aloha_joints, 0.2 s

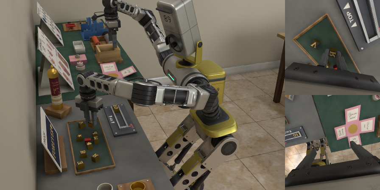R joints 166 60 -129 99 -52 115 -145, 319 -340 266, 0 0 -100, 0 -100 0, 110. L joints 110 17 -106 76 -69 86 -78, 502 68 55, 0 0 -100, -73 69 1, 24. Torso joints 233. Base. Camera 590 1306 823, -22 -86 -46, -97 26 -2
[1.919, 0.305, -1.852, 1.333, -1.204, 1.494, -1.361, 0.22, 2.902, 1.047, -2.250, 1.721, -0.907, 2.013, -2.535, 1.00, 0.233, 0.000, 0.000, 0.000]

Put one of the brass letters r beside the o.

[2.006, 0.284, -1.823, 1.430, -1.138, 1.519, -1.036, 0.00, 2.902, 1.047, -2.250, 1.721, -0.907, 2.013, -2.535, 1.00, 0.233, 0.000, 0.000, 0.000]
